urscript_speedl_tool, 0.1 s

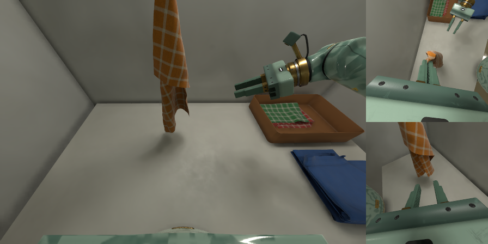R 177 224 331, -81 53 25, 30 0 95, 33. L -68 -45 373, 44 85 31, 6 31 -95, 3. Base. Head 0 49. Camera 553, 0 75 66, 100 0 0

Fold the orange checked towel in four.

speedl(in_tool([0.000, 0.000, 0.000, 0.00, 0.00, 0.00]), a=5) # right
rq_move(179) # right
speedl(in_tool([0.000, 0.000, 0.000, 0.00, 0.00, 0.00]), a=5) # left
rq_move(242) # left
set_base([0.000, 0.000, 0.00])
set_head([0.00, 0.00])
